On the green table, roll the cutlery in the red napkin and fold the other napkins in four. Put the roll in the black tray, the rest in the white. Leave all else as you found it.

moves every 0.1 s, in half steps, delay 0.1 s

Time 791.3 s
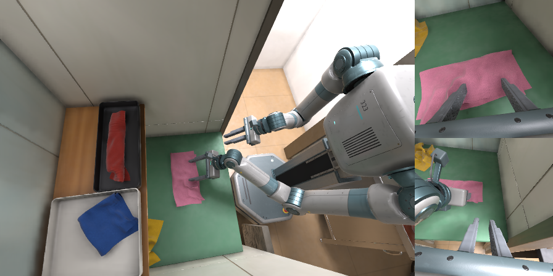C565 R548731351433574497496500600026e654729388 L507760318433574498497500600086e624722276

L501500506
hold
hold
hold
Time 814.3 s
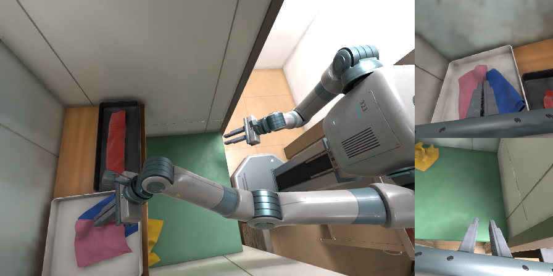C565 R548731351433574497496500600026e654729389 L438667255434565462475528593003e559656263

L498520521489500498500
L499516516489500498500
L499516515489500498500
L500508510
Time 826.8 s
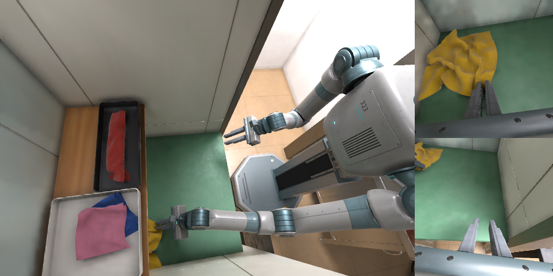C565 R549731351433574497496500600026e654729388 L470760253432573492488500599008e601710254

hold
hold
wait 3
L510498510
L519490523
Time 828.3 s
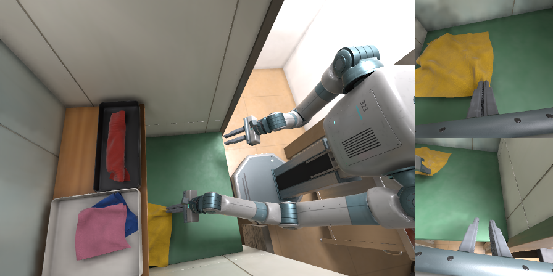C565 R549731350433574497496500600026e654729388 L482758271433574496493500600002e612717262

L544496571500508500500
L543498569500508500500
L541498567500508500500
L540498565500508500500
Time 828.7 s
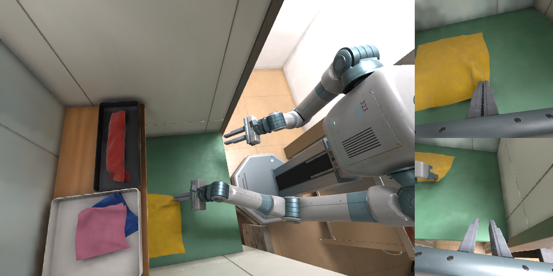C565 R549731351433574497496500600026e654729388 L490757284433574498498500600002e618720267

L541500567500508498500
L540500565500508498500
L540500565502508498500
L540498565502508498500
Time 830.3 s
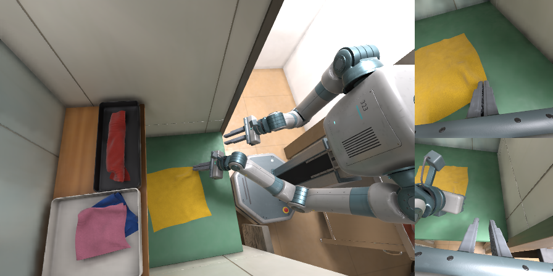C565 R549731351433574497496500600026e654729388 L512759321434575507510500599002e631724278

hold
hold
L502498500500500500512
L502498502
L501498504500500500514
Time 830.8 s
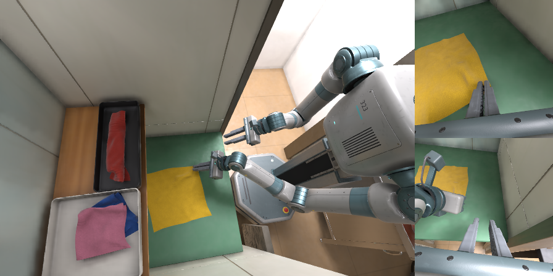C565 R549731351433574497496500600026e654729388 L512760321434575507511500599014e631724278

L501498506
L501498506
L501498504
hold
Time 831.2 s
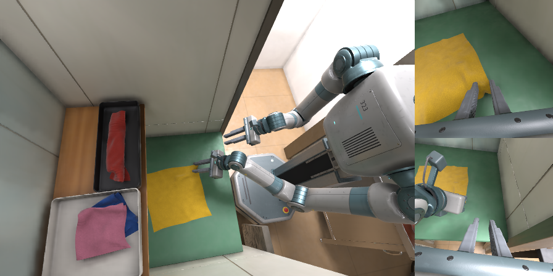C565 R548731351433574497496500600026e654729388 L512760322434575507511500599028e631724279

hold
hold
L505480495
L510464490500498500500
L513454483
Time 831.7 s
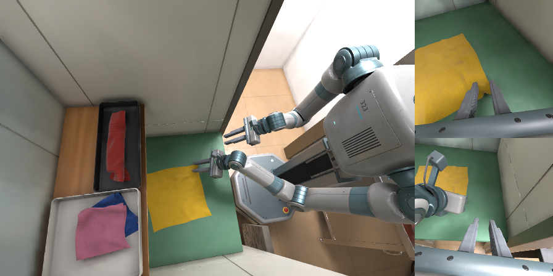C565 R548731351433574497496500600026e654729388 L512759322434575507511500599028e630724279

L515458474500496500500
L516468458500492500500
L519478443500488500500
L520488428500486500500
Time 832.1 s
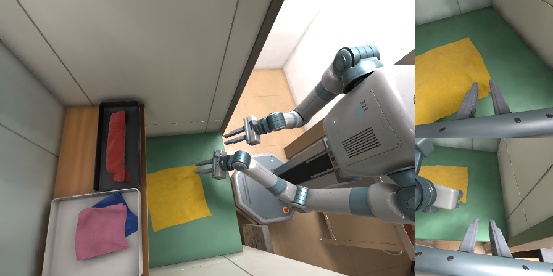C565 R549731351433574497496500600026e654729388 L514751318434575506508500600028e632724278

L520492420498486500500
R497500495 L521494414498484500500
R487504488 L523496413500484500500e523508462
R472512475500496500500 L522496412500484500500
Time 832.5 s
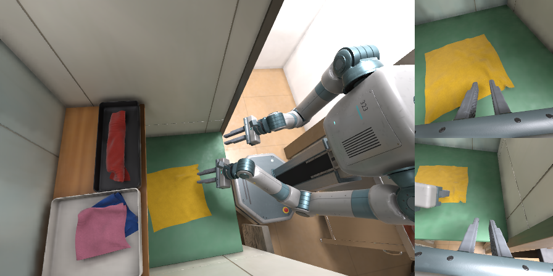C565 R548732350433574497496500600026e654729388 L517750304434575500499500600028e636726273

R458520464500492500500 L521496414500486500500
R443526453500488502500 L521496414500486500500
R434530447500488502500 L521498416500486500500
R431530445500488500500 L520498420498484500500
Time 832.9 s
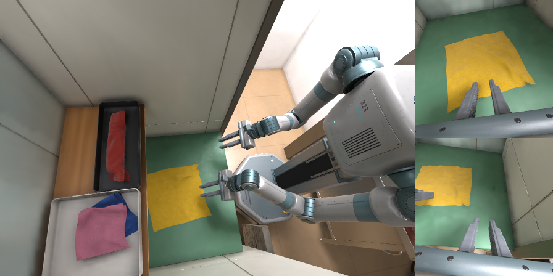C565 R541735345433574495492500600026e648729386 L521749288434575494490500600028e641727266

R431530443500488500503 L520500428498484500500
R433532445500486500500 L516504441498488500500
R436532448498486500500 L514508452500492500500
R443532453498490500500 L511514465
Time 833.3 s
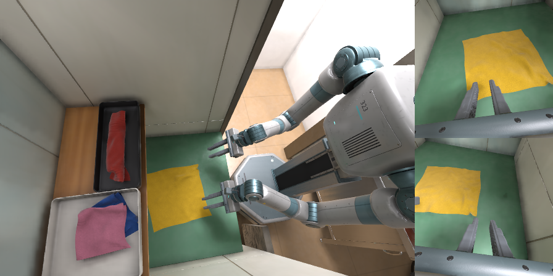C565 R528741335434574490485500599029e637729382 L524750275435575487481500598028e645728262

R450530457498494500500e454492485 L511518473500496500500
R455530460500496500500 L510518478
R458530464500496502500 L510516479500496500500
R460532466500496502500 L507510486
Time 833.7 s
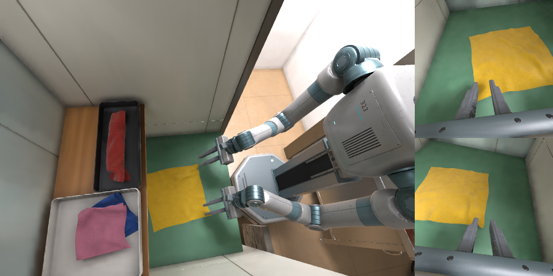C565 R518747326435574487480500598029e628728379 L526753269436575486479500598028e648728259

R462530467500496500500
R475520477
hold
hold
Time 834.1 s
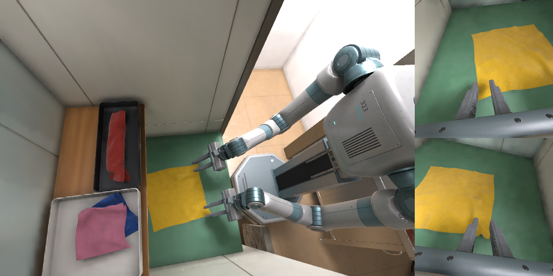C565 R511753320435574485478500598029e623726376 L526754267436575485478500597028e649728258

hold
hold
hold
R502498502
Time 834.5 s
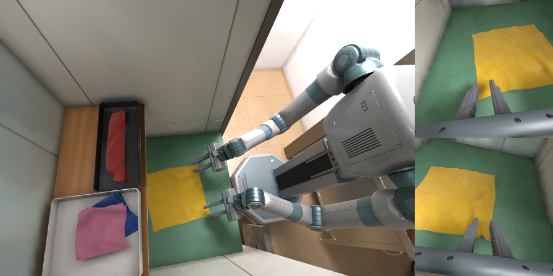C565 R510753320435574485478500597029e622726375 L526754267436575485478500597028e649728258

R503498504
hold
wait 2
R502510502 L500510502
R505524503 L501522504
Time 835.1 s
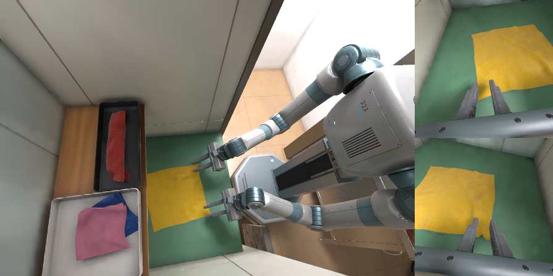C565 R511753320435574485478500597029e623726376 L526754267436575485478500597028e649728258

R507534505 L501530504
R509532504 L501528504
R507522503 L501518504e501500496
hold
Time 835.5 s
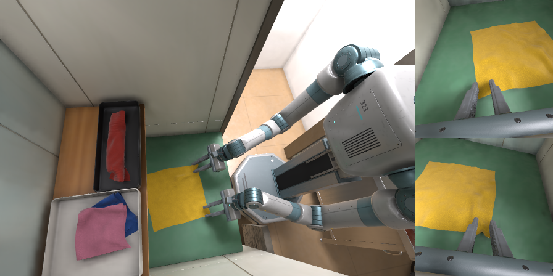C565 R511758321435574485478500597029e625727377 L526759268436575485478500597028e650728259

hold
hold
hold
R502502500 L502502500
R502504500 L502504500
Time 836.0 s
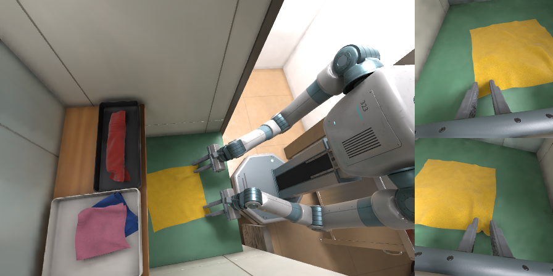C565 R512760321435574485478500597029e625727377 L526760268436575485478500597028e650728258

R502508500 L502508500
R502508502500500500497 L502510500
hold
R500508502500500500497 L502508500500500498496
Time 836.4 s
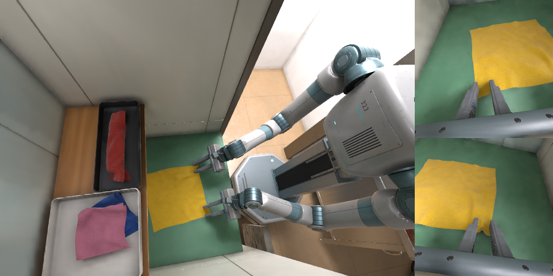C565 R512760321434574485478500597026e625727377 L526760268435575485478500597028e650728258

R502508500 L500508502
R502506500500500498497 L501506504500500498494
R502506498
R502506498502500498496 L501506504500500500497
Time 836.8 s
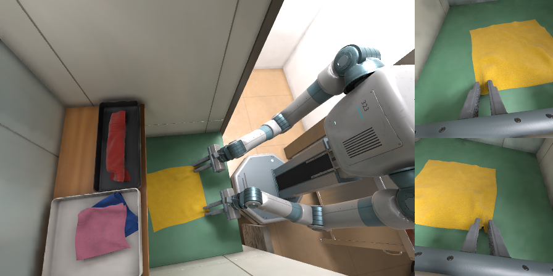C565 R512760321434573485478500597020e626727377 L526760268435575485478500597019e650728259

R504504497
R504504499500500500495 L503504504500500498495
R504504497 L501504506
R502504500500500498497 L501504504500500498496
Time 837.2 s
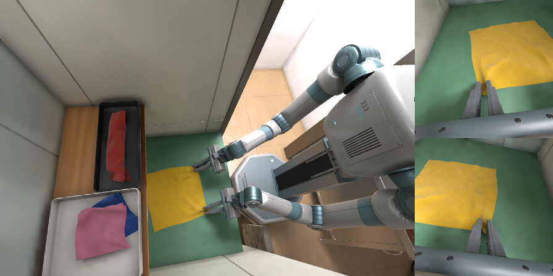C565 R512760320434574485478500597012e626727376 L526760269435574485478500597013e650728259

hold
R500504502502500498497 L502506500500498498497
R502504502 L502506500
R501504504502500500500 L502504500
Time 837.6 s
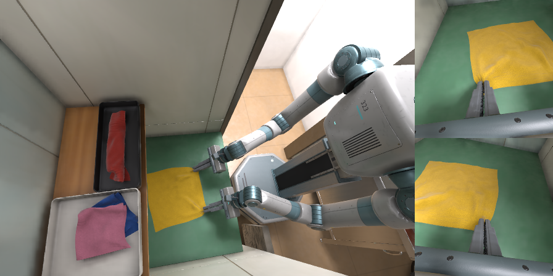C565 R512760319435574484477501597003e626727376 L525760270435575485478500598004e650728260

R500504502 L502506500500500498500
L502506500
hold
hold
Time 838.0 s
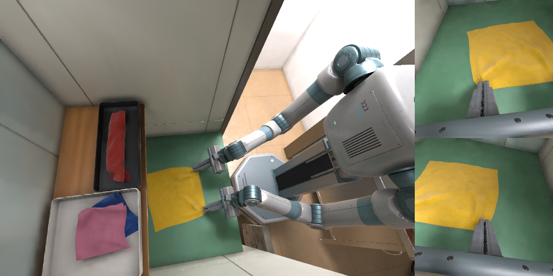C565 R512760319434574484477501597003e626727376 L525760270435575486478500598003e649728260

R505484503 L502484500498500500500
R507462505 L500460500
R507444505502500502500 L500440498498500502500
R507440505 L500436498498502502500
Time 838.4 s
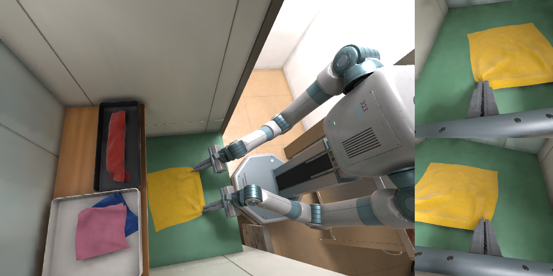C565 R513757319435574484477500597003e626727376 L525757271435574485478500598003e649728260

R505458505 L502456500
R503478504500502502500
hold
L500498498
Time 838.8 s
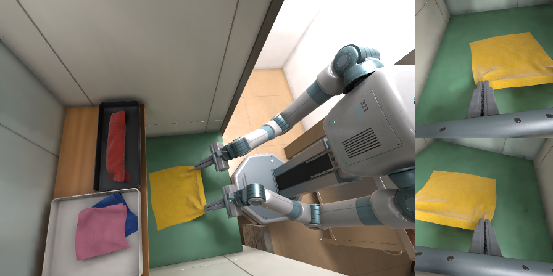C565 R514750319434574485477500597003e625727375 L525750271434574486479500598003e647728260

hold
R502494502 L502494498498498502500
R505468503499500504500 L502470502499500504500
R507440505500500508500 L501442504498502509500
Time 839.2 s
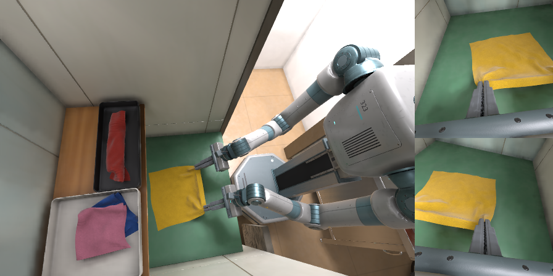C565 R514750319434573485478500597003e625727375 L525749271434573486479500598003e647728260

R511420506498500511500 L501422506498504511500
R511416506498502511500 L503418505498504511495
R511416504498502511500 L505418505498504511500
R511418504498502511500 L505420503498502511500e480498492
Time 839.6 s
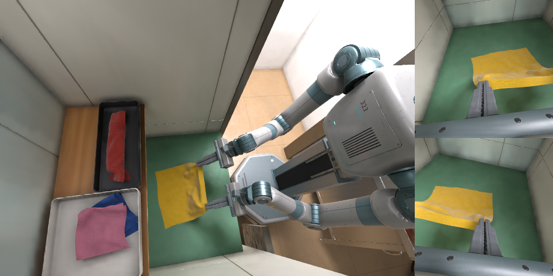C565 R515736320429569484478500598003e626727374 L525736271429569487481500598002e646728260

R511418504498502511500 L505420503498502511500e476496493
R511418506498504511500 L505418503496502509500
R511418506498504511500e483494487 L505418503496504509500
R513418505498502511500 L505418503498504511500
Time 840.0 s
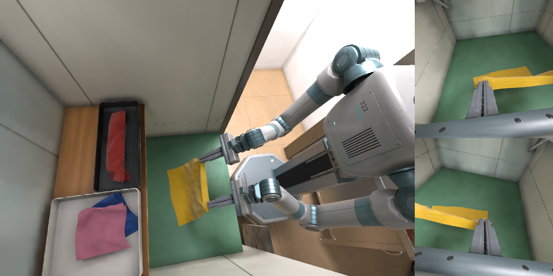C565 R517721321425564484480500598002e625727372 L526721272425565487483500599002e642728259

R511418506498502511500 L505418503498504511500
R511418506498502511500 L507418503498502511500
R511418506498504511500 L507418503498502511500
R511418506498504511500 L507418503498502511500
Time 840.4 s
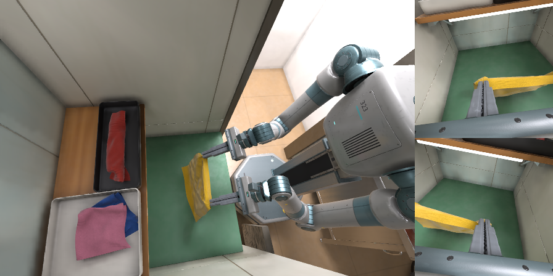C565 R519707322421559485481500598002e622726370 L526707273420559488485500599002e637726259

R513418505498504511500 L507418503498504511500
R511424504500502508500 L507422503498502511500
R509446502499502506500 L505446503
R505474503
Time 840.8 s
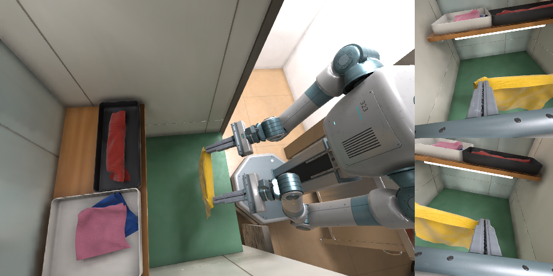C565 R521692322417554485482500598002e617724365 L527693273417554489487500599002e630725260

hold
hold
hold
hold
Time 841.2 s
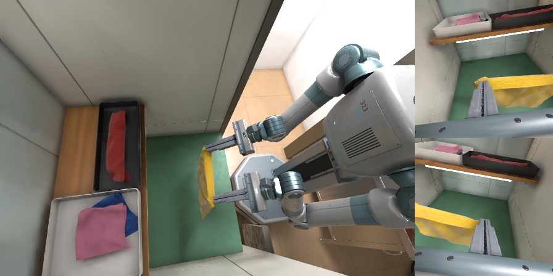C565 R521691322417553486483500598002e616723364 L527691273416554489487500599002e628724261

hold
hold
L502498500
hold
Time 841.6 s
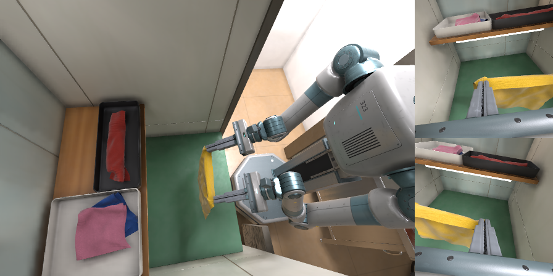C565 R521691322417553486483500599002e616723364 L527691273416554489487500599002e628724261

hold
hold
hold
hold
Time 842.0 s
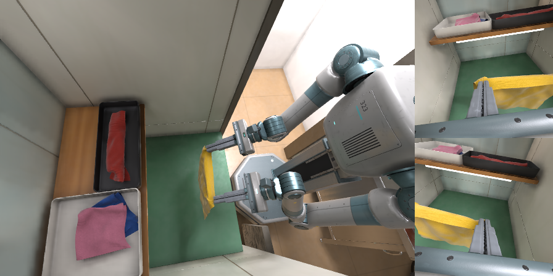C565 R521691322417553486483500598002e616723364 L527691273416554489487500599002e628724261

hold
hold
hold
hold
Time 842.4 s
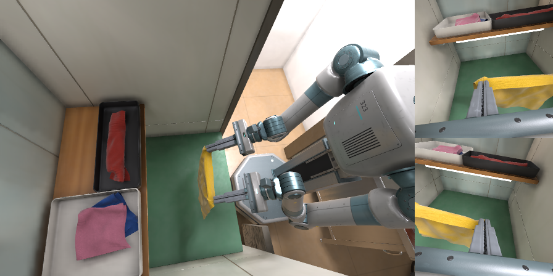C565 R521691322417553486483500598002e616723364 L527691273416554489487500599002e628724261

hold
hold
hold
hold
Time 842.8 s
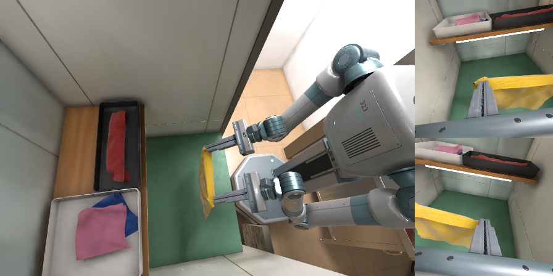C565 R521691322417553486483500598002e616723364 L527691273416554489487500599002e628724261

hold
hold
hold
hold
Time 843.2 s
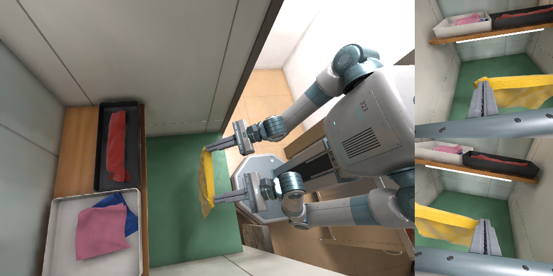C565 R521691322417553486483500598002e616723364 L527691273416554489487500599002e628724261

hold
R498514500 L500514500
R494532499502500498500e508506519 L498532498500500498500
R487544499 L493544497
R483546497 L487546497500500498500
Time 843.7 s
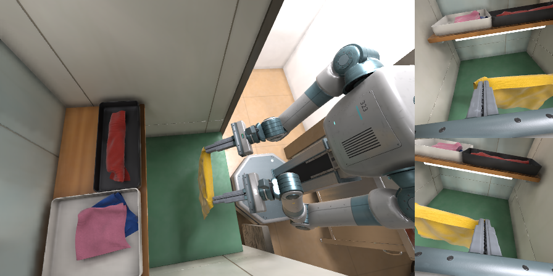C565 R520695322417554486483499598002e617724365 L527695273417554489487500599002e630725261

R477546497499500496500 L479546496501500496500
R471546496501500494500 L472546496501500494500e503500485
R464544495501500494500 L467544497501500494500
R460544496501500494500 L462544496501500494500
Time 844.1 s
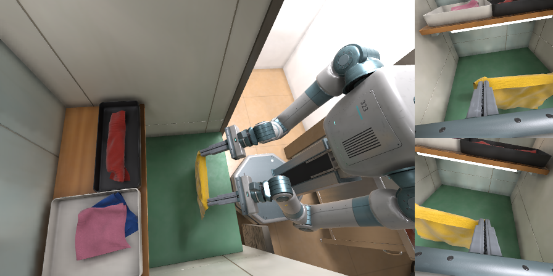C565 R515703321419556486483500598002e618724368 L522703272418556489487500599002e633725259

R460544496501500494500 L460544494501500494500
R458544497501500494500 L460542494501500494500
R460544496501500494500 L458542495
R458544497501500496500 L458542495501500496500
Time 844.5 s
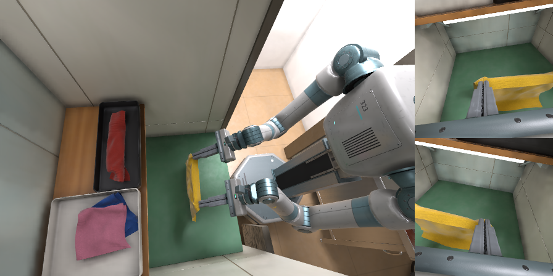C565 R507712320421560486483500598002e616724368 L515712271421560489487500599002e631725258

R458544497501500496500 L458544495501500494500
R458544495503500493500 L460544494501500494500
R458542495 L460542496501500494500
R458542497501500494500 L460542496501500494500
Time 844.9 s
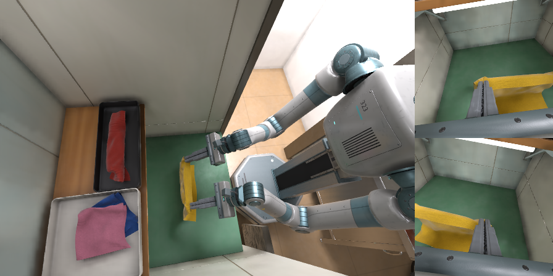C565 R499720319423563487483499598002e612723368 L507720270423563490487500599002e628724257

R460542496501500494500 L460542496501500494500
R462540496501500494500 L462540496501500494500
R466536495501500496500 L464538495
R471534496501500496500 L468534494499500496500
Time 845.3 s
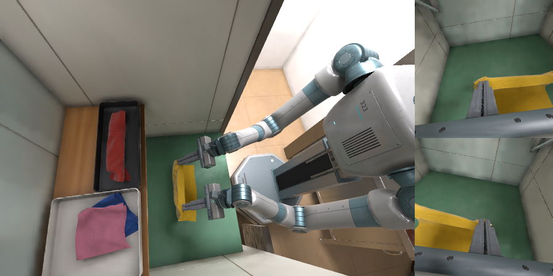C565 R492728318426566487483500598002e607721368 L499728269426566490487500599002e623722257

R473532498501500496500 L472532496499500496500
R475530497501500494500 L475530497501502494500
R479530498 L481532498501500494500
R485532499501500494500 L485532497501500494500
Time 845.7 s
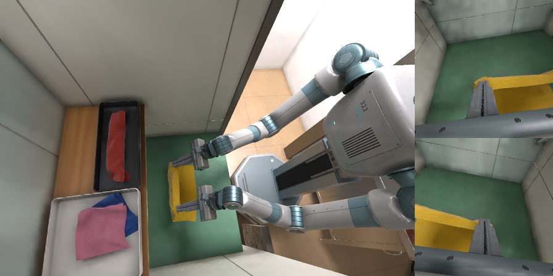C565 R486734318428568488483500599002e604719367 L493735269428569490487500599002e620721258

R494532501501500496500 L494530499501500496500
R504532501501500496500e493500506 L504530501501500496500
R515534503501500496500 L515532503501500496500
R524532505501500496500 L523532503501500494500
